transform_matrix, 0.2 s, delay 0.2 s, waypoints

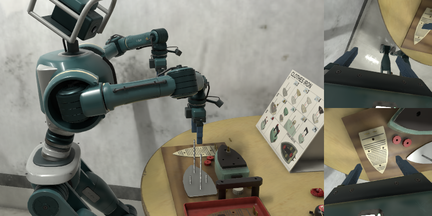R 453 59 866, -1 0 -100, 0 -100 0, 98. L 340 297 1008, 0 1 -100, 0 -100 -1, 110. Base. Camera 203 -1235 1467, 9 93 -35, 99 -10 -4
right matrix: 1.000 -0.003 -0.014 0.453 -0.003 -1.000 -0.004 0.059 -0.014 0.004 -1.000 0.866; gripper: 0.098
left matrix: 1.000 -0.001 -0.003 0.340 -0.001 -1.000 0.006 0.297 -0.003 -0.006 -1.000 1.008; gripper: 0.110
base: 0.000 0.000 0.000

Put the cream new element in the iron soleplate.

right matrix: 1.000 -0.002 -0.021 0.453 -0.002 -1.000 -0.008 0.062 -0.021 0.008 -1.000 0.858
left matrix: 1.000 0.000 0.000 0.340 0.000 -1.000 0.000 0.297 0.000 0.000 -1.000 1.008
